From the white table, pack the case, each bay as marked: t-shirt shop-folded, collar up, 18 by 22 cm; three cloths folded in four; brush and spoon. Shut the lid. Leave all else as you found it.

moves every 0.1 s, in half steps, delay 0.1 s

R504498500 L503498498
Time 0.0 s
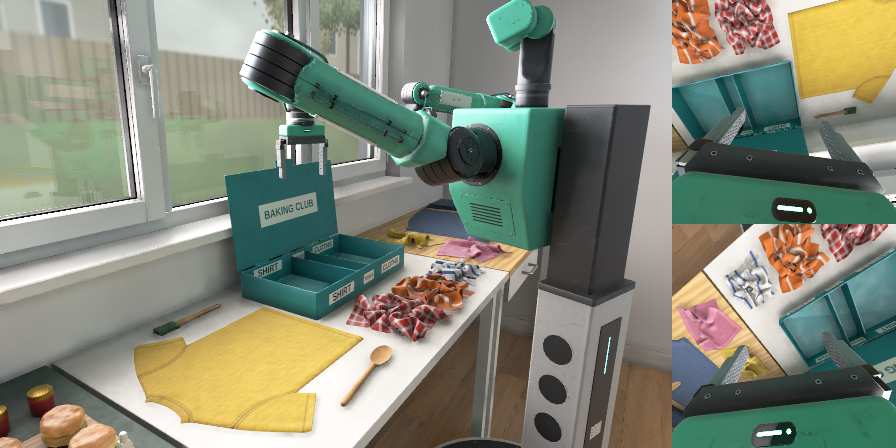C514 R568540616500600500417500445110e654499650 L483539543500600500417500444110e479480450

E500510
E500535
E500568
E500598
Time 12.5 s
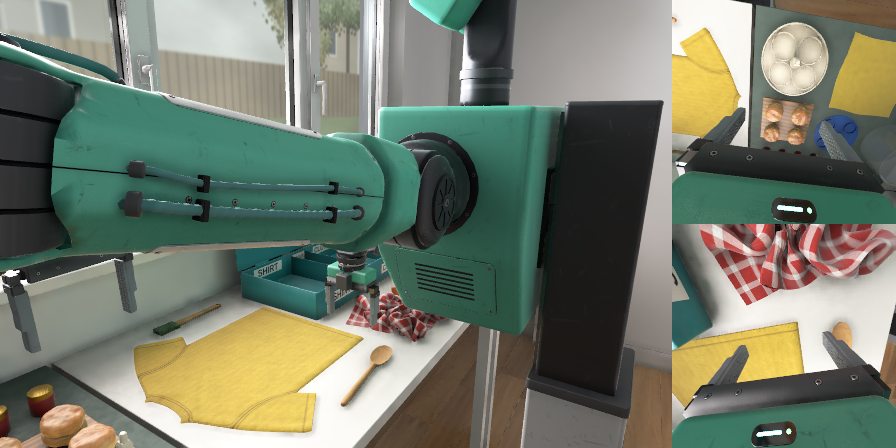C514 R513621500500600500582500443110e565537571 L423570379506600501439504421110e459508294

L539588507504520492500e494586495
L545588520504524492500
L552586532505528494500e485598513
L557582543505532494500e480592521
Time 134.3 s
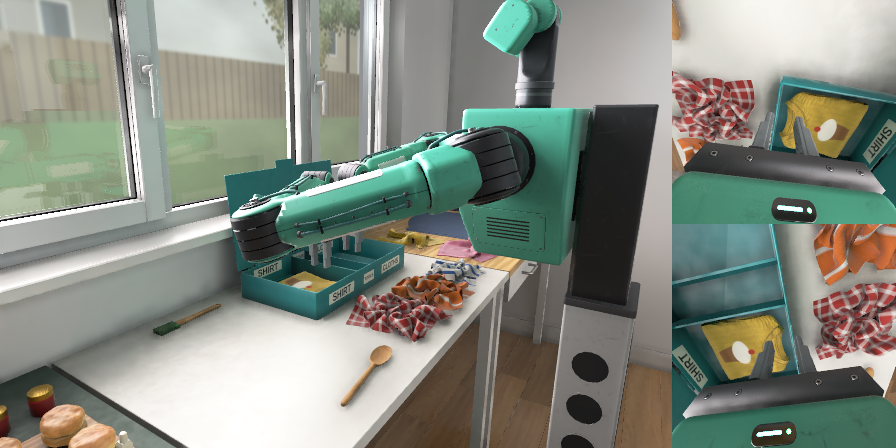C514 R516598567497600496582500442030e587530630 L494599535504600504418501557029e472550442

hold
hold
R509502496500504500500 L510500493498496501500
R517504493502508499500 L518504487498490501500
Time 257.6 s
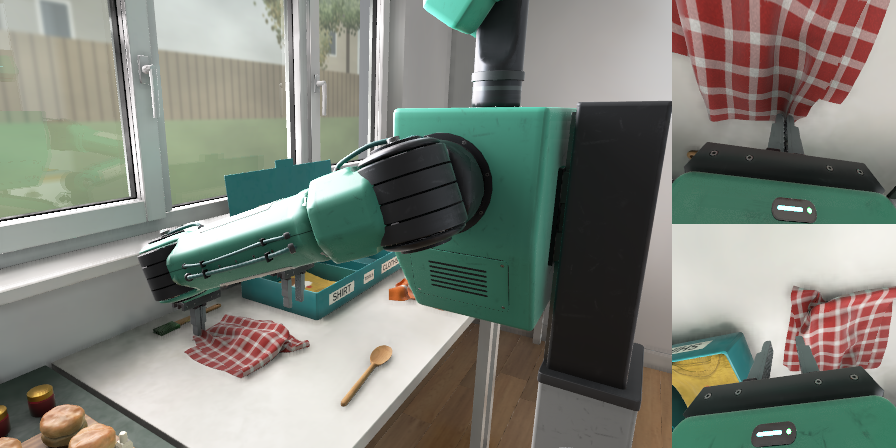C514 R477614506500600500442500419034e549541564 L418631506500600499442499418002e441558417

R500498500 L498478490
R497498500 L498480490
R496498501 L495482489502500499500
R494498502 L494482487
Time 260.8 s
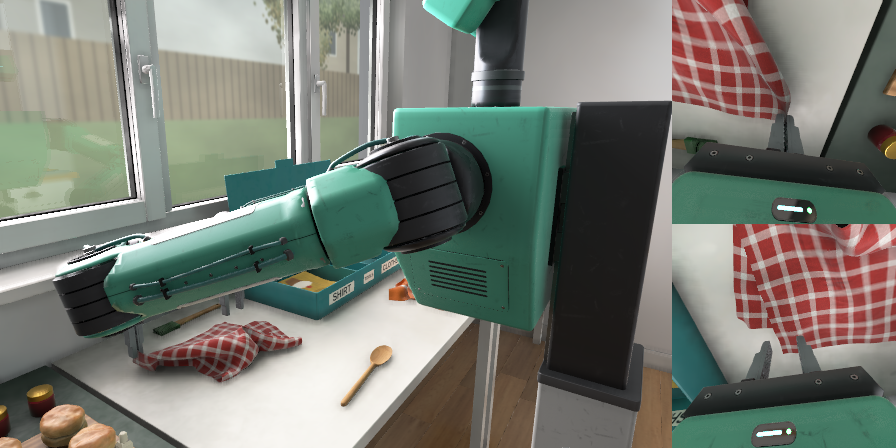C514 R437623515501600500442501418037e524547543 L395626468500600500442500418002e431554383

R495504503 L497500492
hold
hold
hold
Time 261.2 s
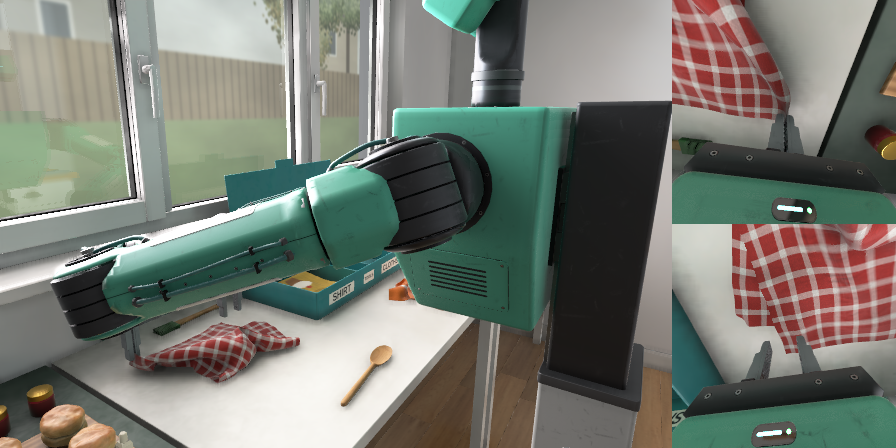C514 R436624515501600500442501418037e524547542 L394626467500600500442500418002e431554382

hold
hold
L504496502
R504498502
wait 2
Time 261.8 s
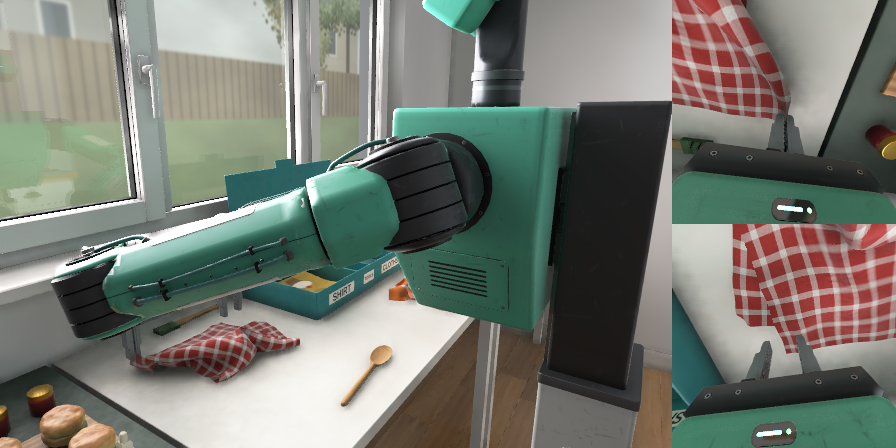C514 R436624515501600500442500418037e524547542 L394626467500600500442500418002e430554382

hold
R494498499
R484500502 L504496502
R477506502 L502496503
R472510502500500500497 L503496505
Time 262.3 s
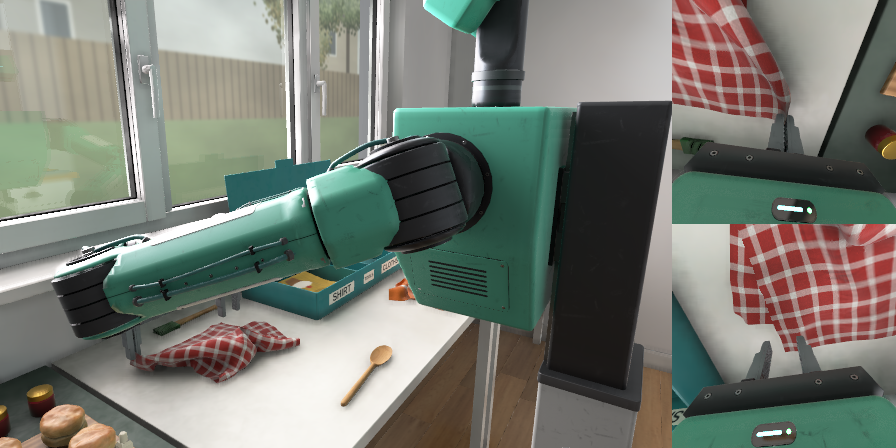C514 R434624516501600500442501418037e521548539 L394626467500600500442500418002e431554383

R472516502500500503497 L503496505
R474520501 L503494505501500502500e498494511
R481522501 L505494504
R487522502 L505496504
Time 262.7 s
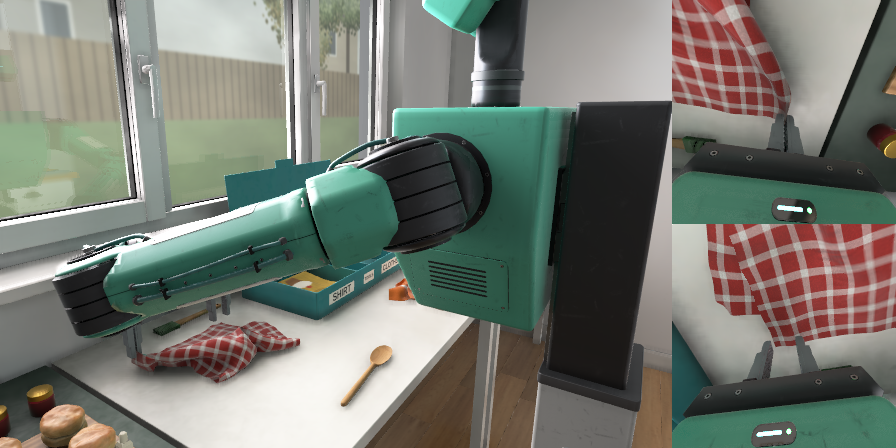C514 R427628516500600500442500418034e517550531 L394625468500600501442500418002e430553383

R493520500 L505496504
R497516500
R503508500
L503498500
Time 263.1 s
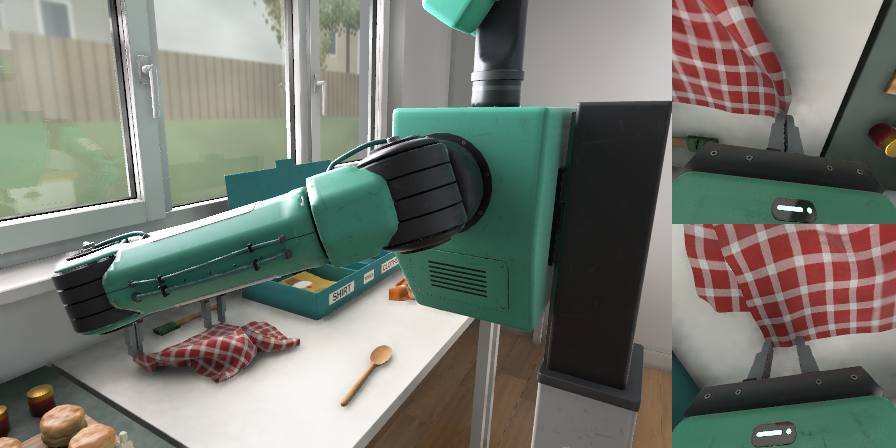C514 R425633516500600500442500418034e516553528 L395625469500600501442500418002e430553383

hold
R503498500
hold
hold
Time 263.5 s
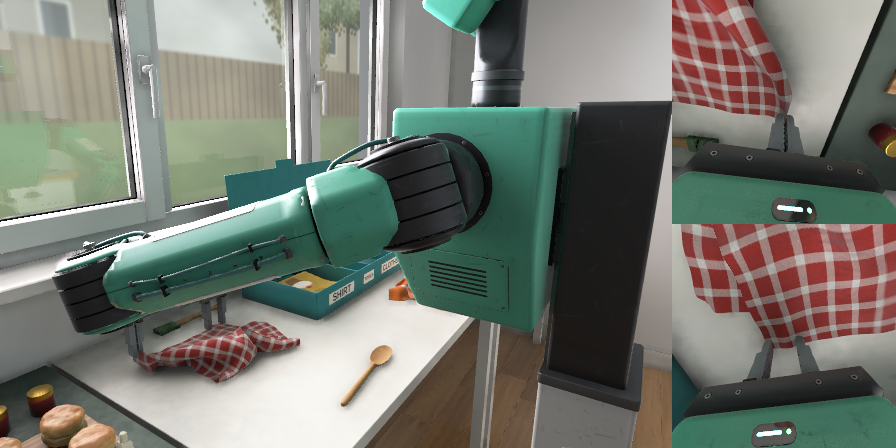C514 R425633516500600500442500418034e516553528 L395625469500600501442500418002e430553383

R504500499
R504504499
R503506500
R503506500
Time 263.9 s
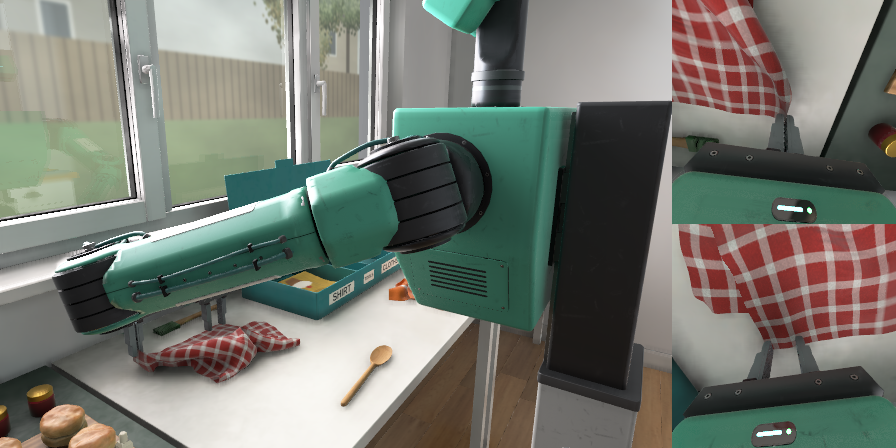C514 R425634516500600500442500418034e515553527 L395625469500600501442500418002e430553383

R503508500
hold
hold
hold
R504506499 L501498502
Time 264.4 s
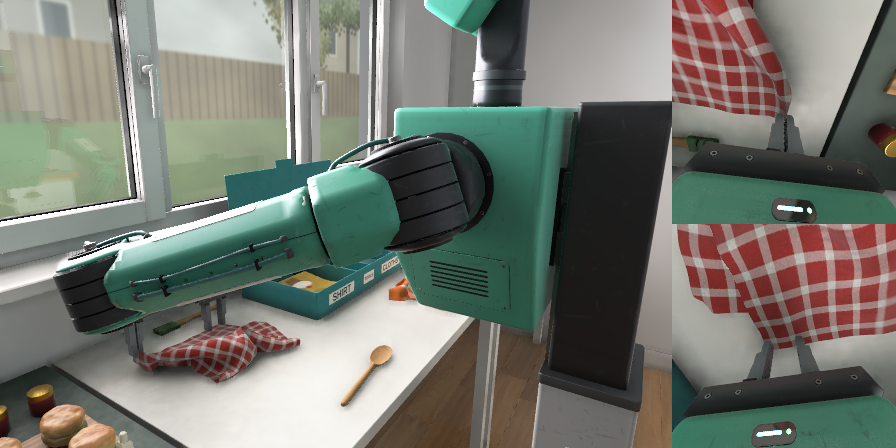C514 R425634516500600500442500418034e515553527 L395625469500600501442500418002e430553384

hold
hold
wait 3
R504506499500500500496
hold
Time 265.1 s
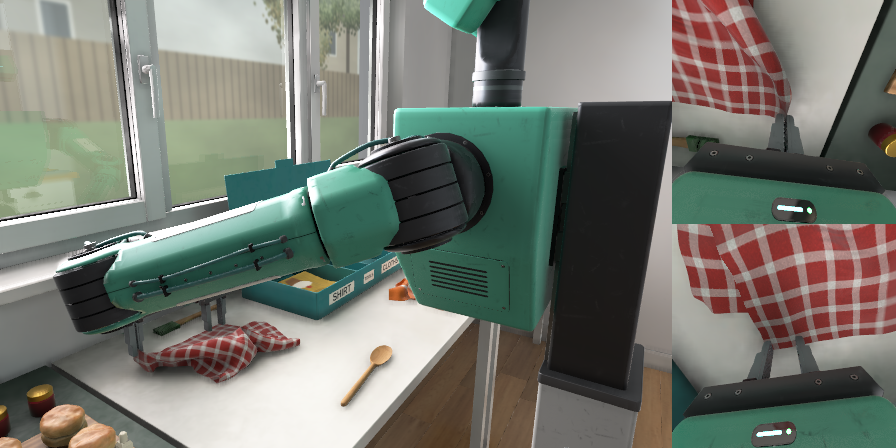C514 R425634516500600500442500418034e515553527 L395625469500600501442500418002e430553384

hold
hold
R504506499500500500495
hold
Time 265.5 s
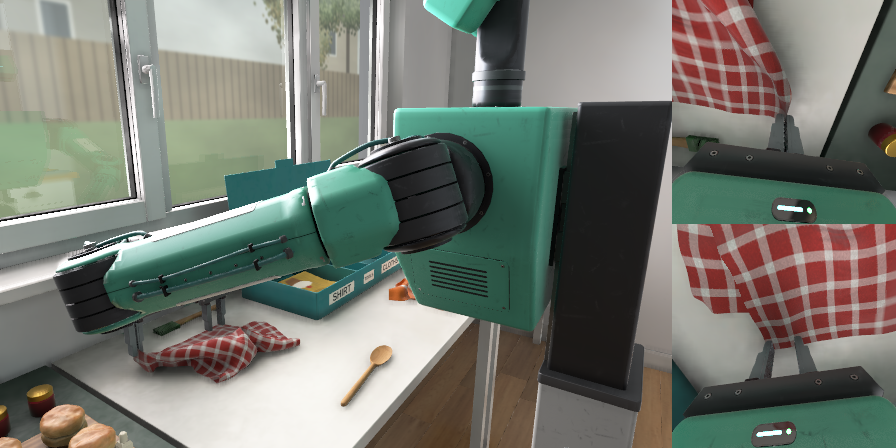C514 R425634516500600500442500419026e515553527 L395625469500600501442500418002e430553384

hold
hold
R504508499500500500496
hold
R506506501
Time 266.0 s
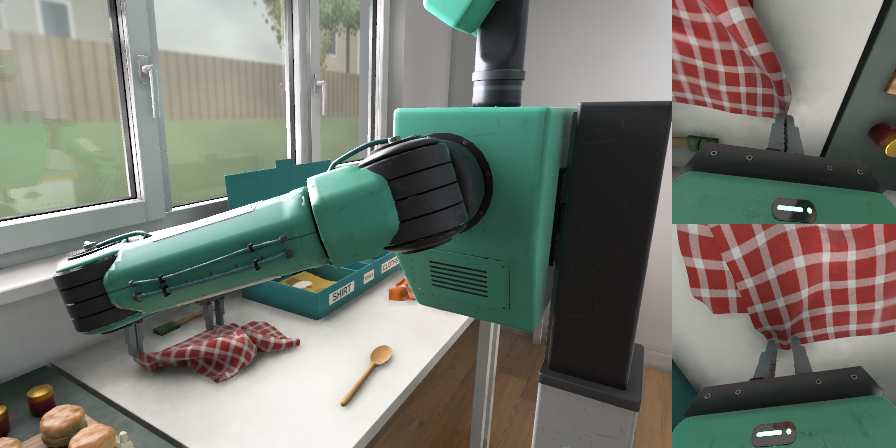C514 R425634516500600500442500419023e515553527 L395625469500600501442500418002e430553384

hold
R504506499500500500495
hold
hold
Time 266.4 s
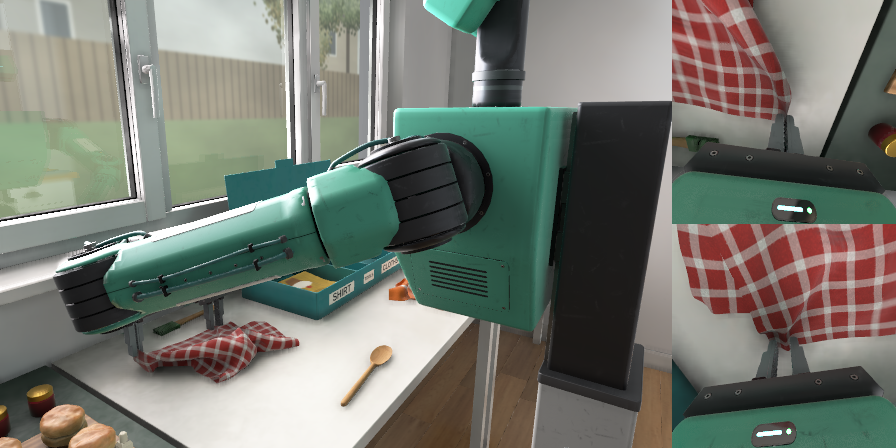C514 R425634516500600500442500419018e515553527 L395625469500600501442500418002e430553384

hold
R504508499500500500496
hold
R506506501
hold
R504506499500500500495
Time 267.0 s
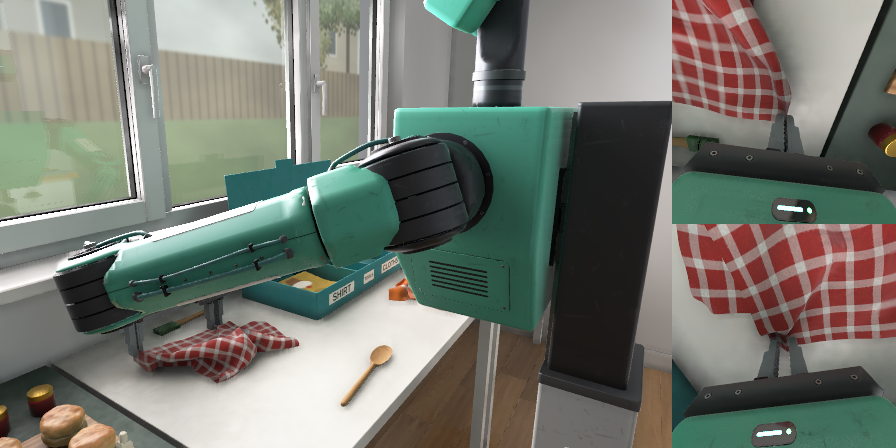C514 R425634516500600500442500419015e515553527 L395625469500600501442500418002e430553384

hold
hold
hold
R504506499500498500497
hold
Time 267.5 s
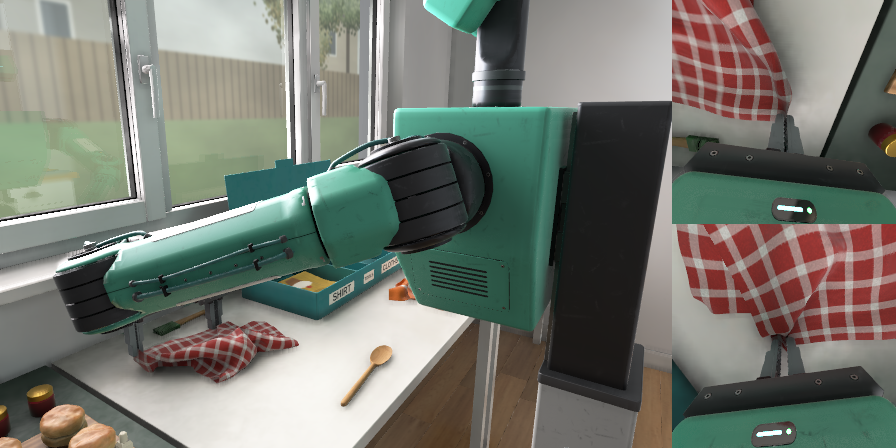C514 R425634516500600500442500419010e515553527 L395625469500600501442500418002e430553384

R506508501500500500504
hold
R506506501500500500495
hold
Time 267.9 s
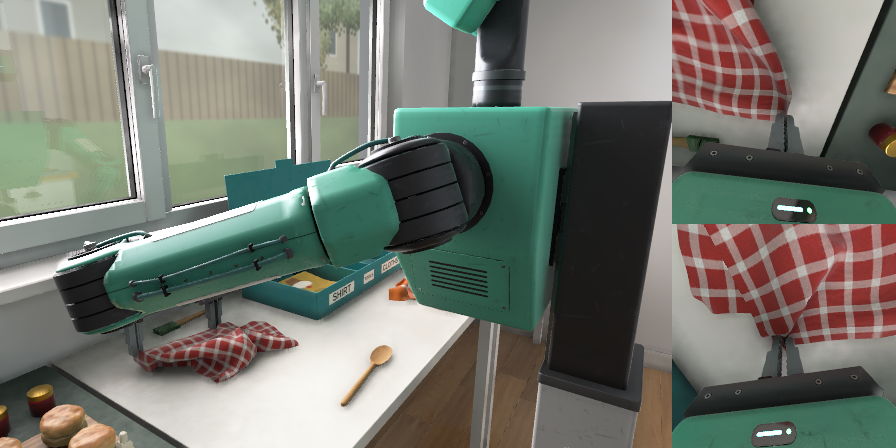C514 R425634516500600500442500418008e515553527 L395625469500600501442500418002e430553384

hold
hold
hold
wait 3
R507494500 L504486502500500503500
